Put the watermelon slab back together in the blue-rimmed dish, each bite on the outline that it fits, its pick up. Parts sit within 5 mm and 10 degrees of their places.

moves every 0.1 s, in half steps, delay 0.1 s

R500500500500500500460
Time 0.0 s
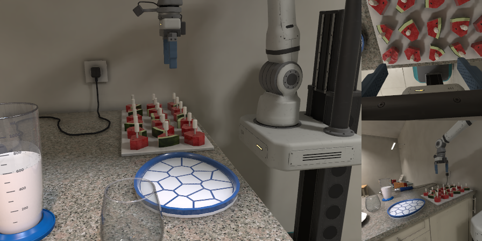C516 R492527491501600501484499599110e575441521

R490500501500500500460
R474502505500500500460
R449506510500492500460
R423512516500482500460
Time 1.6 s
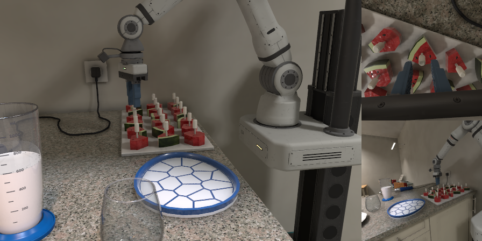C516 R463558497501600500446500584028e541452514

R500500500
hold
R500508500
R500522502
R500534502498500500500
R500538500498500500481
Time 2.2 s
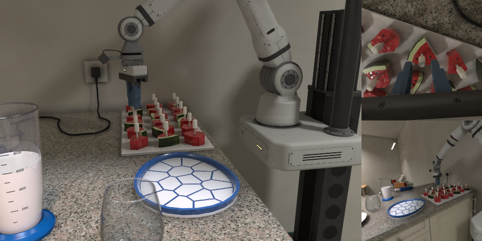C516 R464560497501600500446500584028e540452514

R500532500
R500518500
R500506500
hold
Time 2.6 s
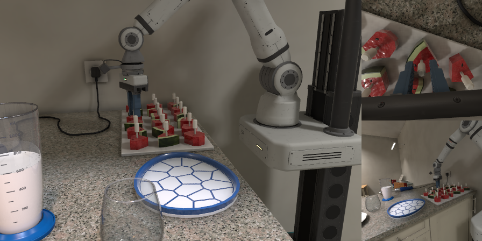C516 R463567497501600500446501584015e537454514

hold
R500500500500500500497
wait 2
R502480500
R502458498
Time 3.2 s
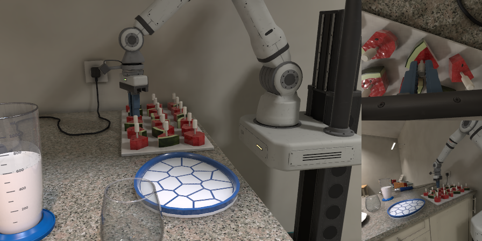C516 R463567497501600500446501584011e537453514

R503426490
R507410477
R518420449500502500500
R529448422
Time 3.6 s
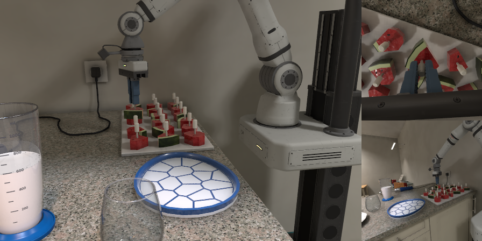C516 R465551493501600500446501584011e545450514

R532474401500502500500
R533492393500502500500
R535498391500504500500
R535500391
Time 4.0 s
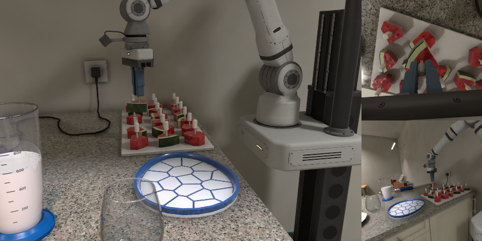C516 R471546473500600500448500585011e548449507

R535500391498502498500
R535500393498502498500
R535500393498504500500
R535500393
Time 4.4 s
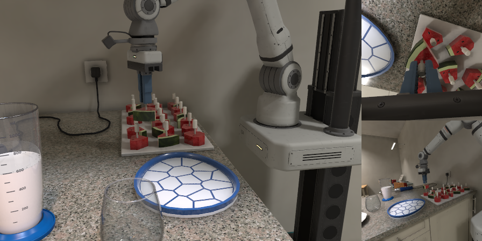C516 R478546450501600500450500586011e548452498

R535500391498502500500
R535500391498502500500
R535500393498504500500
R535500393
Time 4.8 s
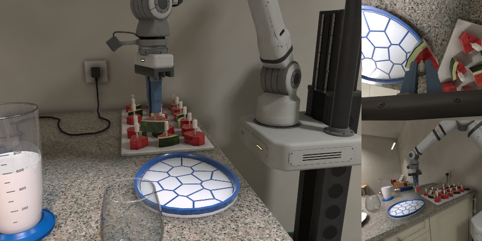C516 R485546427500600500451500587011e548456487

R535502393500502498500
R535506393500502498500
R535512393498502500500
R534518397498502500500
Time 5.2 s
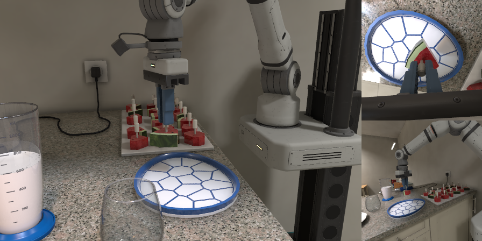C516 R493547404501600500453500588011e547464473

R531532408
R524542420498502500500
R516542450
R507534477
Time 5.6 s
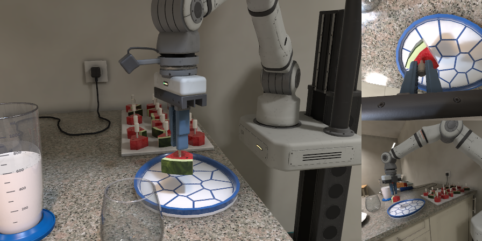C516 R498553387500600500454500589011e547471464

R501520496
R500508500500500500500
hold
hold
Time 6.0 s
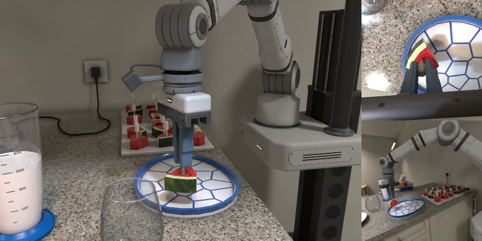C516 R499558384500600499455501589011e546474461

hold
R494508499
R490520499
R492534499
R498538498500500502500
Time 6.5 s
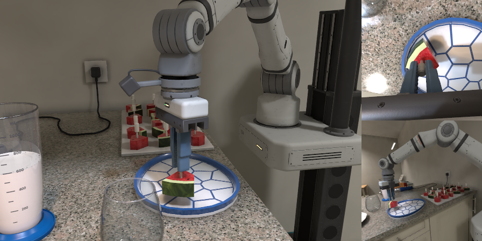C516 R497562384500600499455501589011e545476460

R500532500
R500522500500500500511
hold
hold
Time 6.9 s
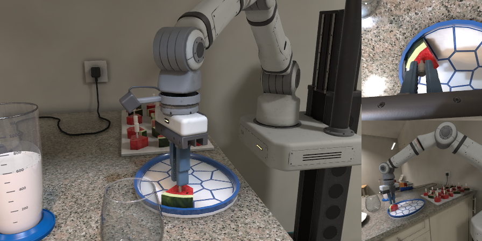C516 R497567384500600500455500589017e544478459

hold
hold
hold
R500470500
R501442508
